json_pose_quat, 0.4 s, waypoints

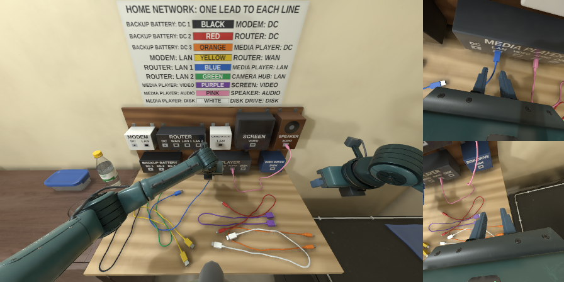R 424 -343 217, 50 0 -87, 0 -100 0, 30. L 594 10 85, 51 -2 -86, -4 -100 0, 26. Base. Head 0 34. Camera 117 0 588, 83 0 -56, 0 -100 0
{"right": {"position": [0.424, -0.343, 0.217], "rotation": [0.001, 0.966, 0.001, 0.259], "gripper": 0.030}, "left": {"position": [0.594, 0.010, 0.085], "rotation": [0.007, 0.963, -0.021, 0.267], "gripper": 0.026}, "base": [0.000, 0.000, 0.000], "head": [0.001, 0.598]}

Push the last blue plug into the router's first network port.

{"right": {"position": [0.425, -0.342, 0.217]}, "left": {"position": [0.576, 0.052, 0.087], "rotation": [0.046, 0.952, -0.163, 0.257], "gripper": 0.029}, "base": [-0.001, 0.000, 0.000]}
